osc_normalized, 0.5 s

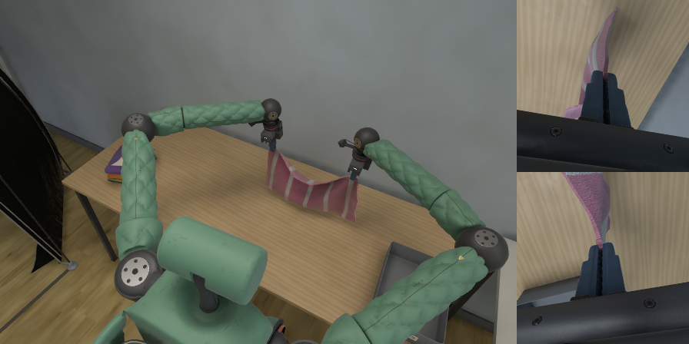R 864 -114 348, 9 6 -99, 100 1 9, 3. L 859 250 345, 9 -5 -99, 100 1 9, 3. Base. Camera -189 -260 1332, 63 35 -70, 49 -87 1

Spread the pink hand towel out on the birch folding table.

[-0.005, -0.015, -0.006, 0.000, 0.000, 0.000, 1.00, -0.004, -0.016, 0.001, 0.000, 0.000, 0.000, 0.99, 0.000, 0.000, 0.000]
